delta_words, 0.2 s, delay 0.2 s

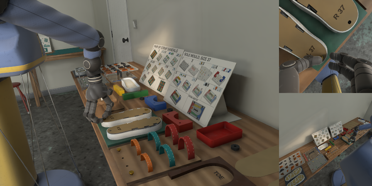R -213 443 995, 1 100 1, -59 1 -80, 17, tips 0 -20 159, 15 20 160, -15 19 160. Base. Camera 474, -3 32 95, 100 9 0

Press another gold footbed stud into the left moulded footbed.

R right 12 up 18 near 29 tipaway 0 open 2t500499501i500501500m500501500 B500500500
